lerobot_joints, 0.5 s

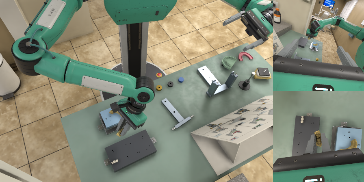R joints 91 26 -104 98 -114 97 133, 626 -161 99, 26 -44 -86, -86 -51 -1, 15. L joints -7 57 27 128 -48 59 -36, 430 294 331, 33 -94 -7, -92 -34 20, 110. Torso joints 662. Base. Camera 954 -160 899, -52 9 -85, 17 99 0
{"right_j1.pos": 91.3, "right_j2.pos": 25.9, "right_j3.pos": -104.0, "right_j4.pos": 98.2, "right_j5.pos": -113.8, "right_j6.pos": 97.2, "right_j7.pos": 133.0, "right_grip.pos": 14, "left_j1.pos": -7.3, "left_j2.pos": 56.8, "left_j3.pos": 27.4, "left_j4.pos": 128.1, "left_j5.pos": -47.5, "left_j6.pos": 58.9, "left_j7.pos": -35.6, "left_grip.pos": 100, "t1.pos": 662.1, "forward.pos": 0.0, "left.pos": 0.0, "turn_left.pos": 0.0}

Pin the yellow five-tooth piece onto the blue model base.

{"right_j1.pos": 94.7, "right_j2.pos": 35.0, "right_j3.pos": -107.2, "right_j4.pos": 113.7, "right_j5.pos": -120.0, "right_j6.pos": 89.7, "right_j7.pos": 119.9, "right_grip.pos": 0, "left_j1.pos": -7.2, "left_j2.pos": 56.9, "left_j3.pos": 27.4, "left_j4.pos": 128.1, "left_j5.pos": -47.5, "left_j6.pos": 58.9, "left_j7.pos": -35.5, "left_grip.pos": 100, "t1.pos": 661.5, "forward.pos": 0.0, "left.pos": -0.1, "turn_left.pos": 0.0}
